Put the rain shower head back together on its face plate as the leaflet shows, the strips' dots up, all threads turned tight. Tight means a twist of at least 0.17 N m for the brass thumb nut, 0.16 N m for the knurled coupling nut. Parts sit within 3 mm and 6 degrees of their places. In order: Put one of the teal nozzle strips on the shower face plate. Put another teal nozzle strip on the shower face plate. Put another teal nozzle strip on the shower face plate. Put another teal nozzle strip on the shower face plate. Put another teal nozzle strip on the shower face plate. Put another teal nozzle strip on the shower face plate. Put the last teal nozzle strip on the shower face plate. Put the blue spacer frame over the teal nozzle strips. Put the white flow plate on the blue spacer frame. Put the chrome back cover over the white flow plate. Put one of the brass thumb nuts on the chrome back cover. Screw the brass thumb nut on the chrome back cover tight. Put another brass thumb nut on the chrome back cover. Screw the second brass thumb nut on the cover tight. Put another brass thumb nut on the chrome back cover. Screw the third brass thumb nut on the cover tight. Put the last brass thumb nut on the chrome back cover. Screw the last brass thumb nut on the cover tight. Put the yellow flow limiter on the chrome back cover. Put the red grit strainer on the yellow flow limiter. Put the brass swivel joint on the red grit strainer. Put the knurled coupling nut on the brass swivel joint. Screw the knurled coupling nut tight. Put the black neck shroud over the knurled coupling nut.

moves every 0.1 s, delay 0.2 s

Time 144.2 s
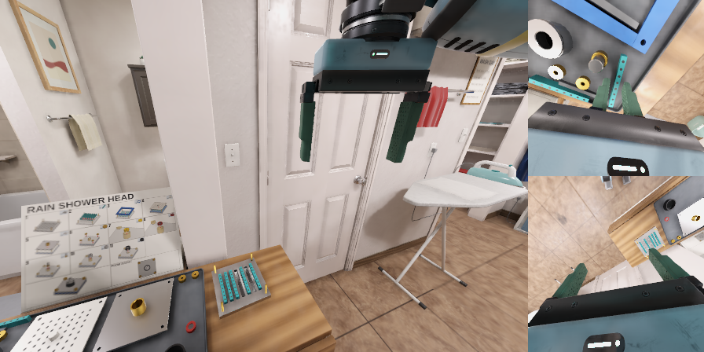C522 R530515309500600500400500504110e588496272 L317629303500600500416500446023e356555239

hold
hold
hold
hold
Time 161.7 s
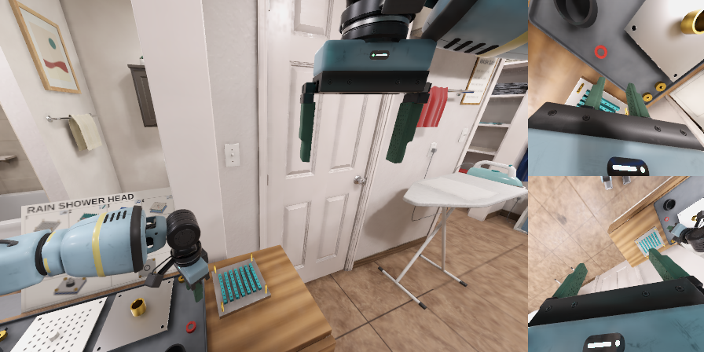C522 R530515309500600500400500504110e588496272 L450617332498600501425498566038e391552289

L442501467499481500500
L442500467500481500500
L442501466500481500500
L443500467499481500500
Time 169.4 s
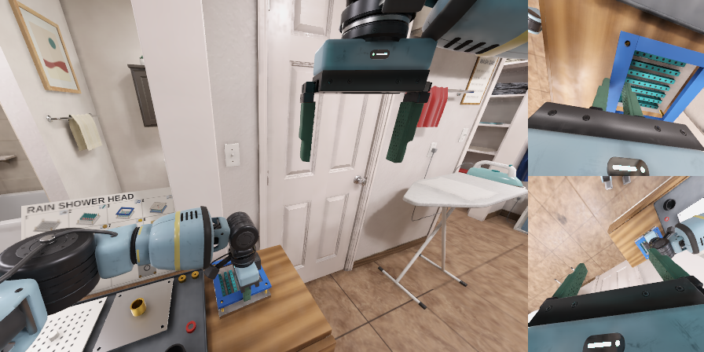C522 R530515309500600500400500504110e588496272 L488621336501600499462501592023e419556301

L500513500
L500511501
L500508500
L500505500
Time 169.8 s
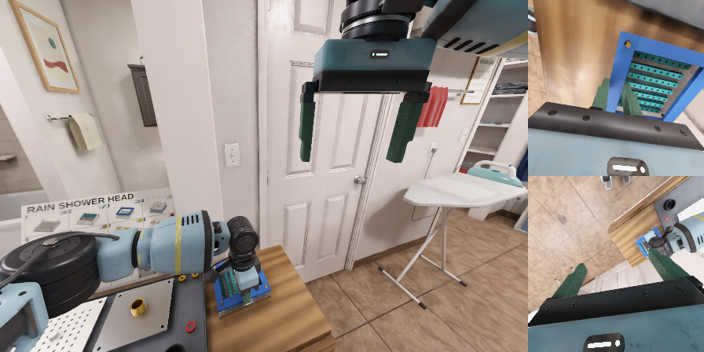C522 R530515309500600500400500504110e588496272 L488625336501600499462501592023e420558301

hold
L500501500
hold
hold
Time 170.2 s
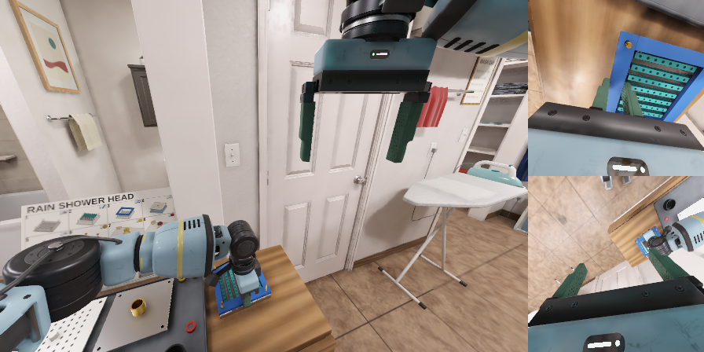C522 R530515309500600500400500504110e588496272 L488628336501600499462501592023e420560301

L500500500500500500510
L500500500500500500507
hold
hold
hold
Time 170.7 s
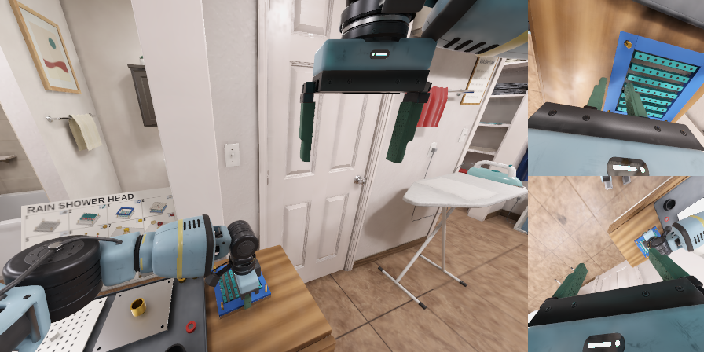C522 R530515309500600500400500504110e588496272 L488628336501600499462501592033e420560301

hold
L500491500e500492501
L497481499e496486500
L483476497
L467478494
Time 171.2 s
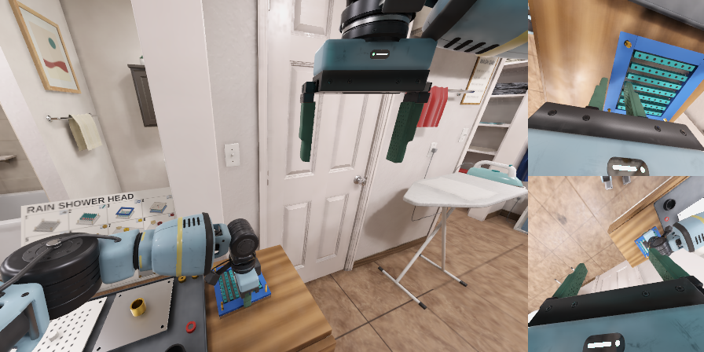C522 R530515309500600500400500504110e588496272 L488625336501600499462501592030e420558301

L453487491499501500500
L444495489
L439500488500501501500e449496476
L439500489500501501500e451495472
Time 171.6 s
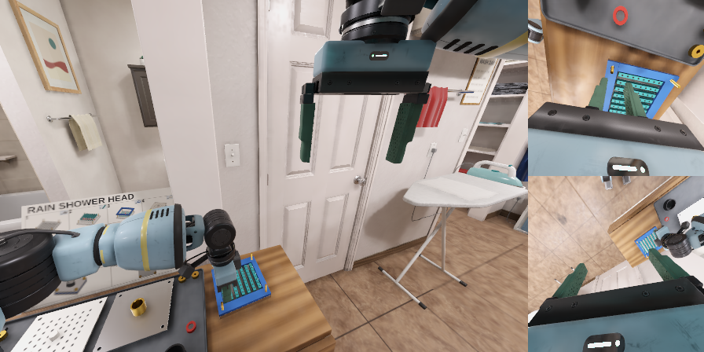C522 R530516309500600500400500504110e588497272 L475618334501600499462501593030e407554297

L440500488e455497469
L439499489500501500500e458498466
L439500488e460499463
L439500488e464499462
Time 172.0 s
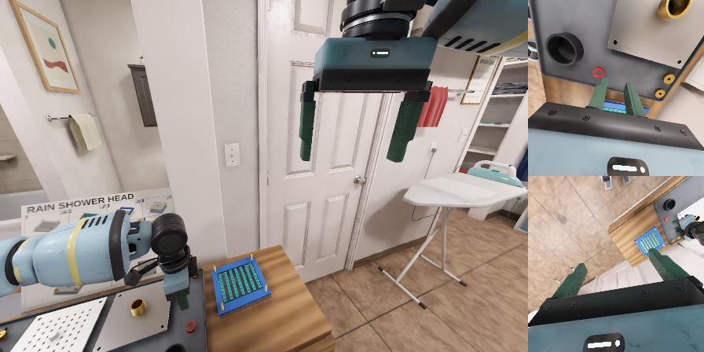C522 R530515309500600500400500504110e588496272 L445618329500600500464500593030e386552285

L439500488499501501500
L440500488
L440499489
L439500489500501500500
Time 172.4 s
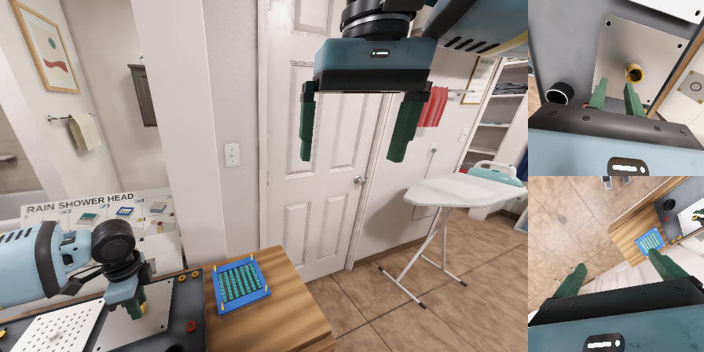C522 R530515309500600500400500504110e588496272 L419617323500600499465501594030e369552268

L439500488
L441500488500501501500
L448500490
L456501492
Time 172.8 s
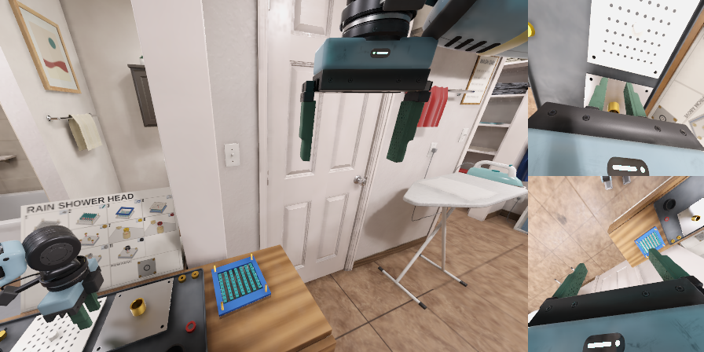C522 R530515309500600500400500504110e588496272 L395617319501600499466501594030e360553251

L468503494
L480506496
L490506498
L495505499
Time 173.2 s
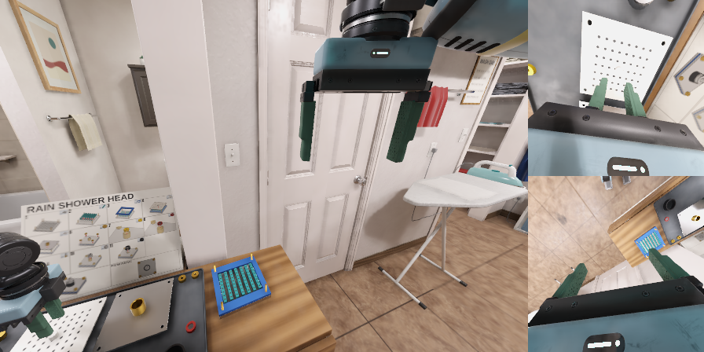C522 R530515309500600500400500504110e588496272 L375618316500600499467501594030e357553242

L499503500
hold
hold
L500500500
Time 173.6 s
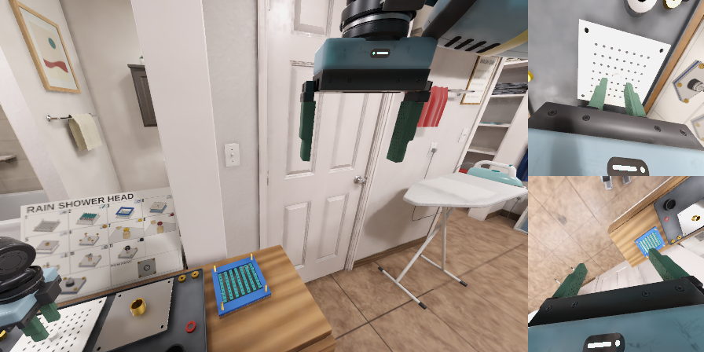C522 R530515309500600500400500504110e588496272 L373620315500600499467501594030e356553241

L500501500
L499507500
L498513500500501499500
L498514500
L499512500e500497501
L500510500e501499503
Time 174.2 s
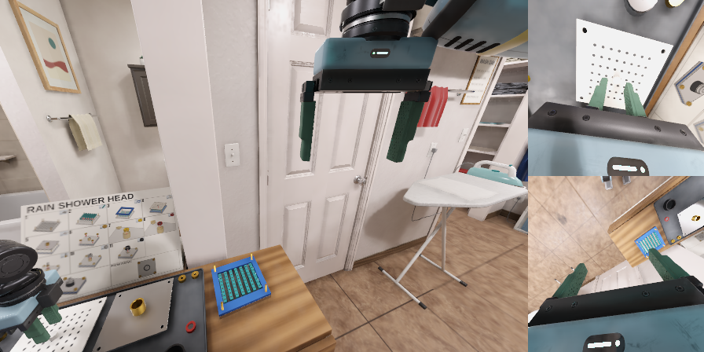C522 R530515309500600500400500504110e587496272 L373623315500600499467501594030e356554241

L500508501501500500500e500500500
L500506500
hold
L500500500
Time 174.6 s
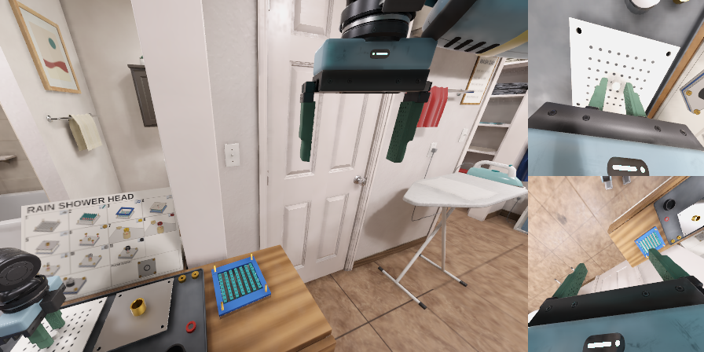C522 R530515309500600500400500504110e588496272 L373628315501600500467501594030e357554242

L500500500500500500470
hold
hold
hold
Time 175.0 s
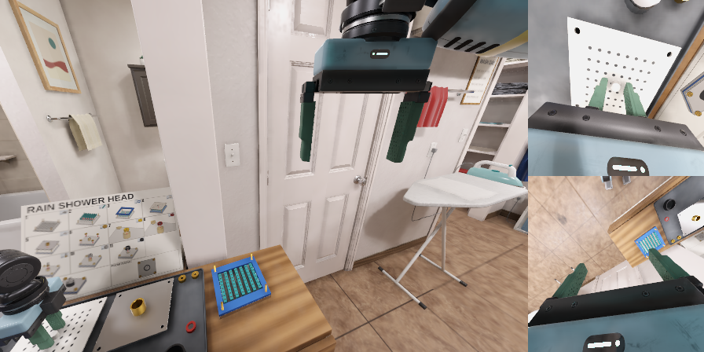C522 R530515309500600500400500504110e588496272 L373628315501600500467500595030e357554242

hold
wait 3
L500491500
L502480501
L513471505
